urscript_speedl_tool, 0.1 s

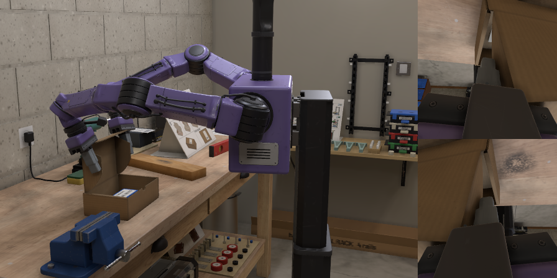R -285 446 1817, 26 93 -26, 36 15 92, 0. L -358 445 1597, 37 93 5, 26 -16 95, 0. Base. Camera 1487, 0 22 98, 100 0 0

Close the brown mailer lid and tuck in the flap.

speedl(in_tool([-0.050, 0.013, 0.038, 0.00, 0.39, -0.05]), a=5) # right
rq_move(255) # right
speedl(in_tool([-0.051, -0.013, 0.044, -0.02, 0.37, 0.06]), a=5) # left
rq_move(254) # left
set_base([0.000, 0.000, 0.00])
